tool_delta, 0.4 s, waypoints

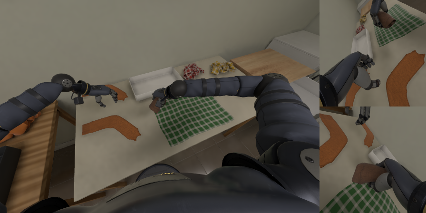R -5 514 375, 0 100 0, -71 0 71, 16, tips 14 32 124, 21 63 126, 4 62 125, -12 57 122, -28 58 109. L -288 490 369, 0 100 -1, -82 0 -58, 50, tips 15 -14 124, 21 -79 126, 4 -79 125, -13 -79 122, -28 -82 109. Base. Head -12 55. Camera 1467, 0 82 57, 100 0 0

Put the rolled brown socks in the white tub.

R500500500500500500496t501502499i500499500m500498499r500499500l500500500 L500500500500500500501t500500500i500500500m500500500l500500500 B514500503
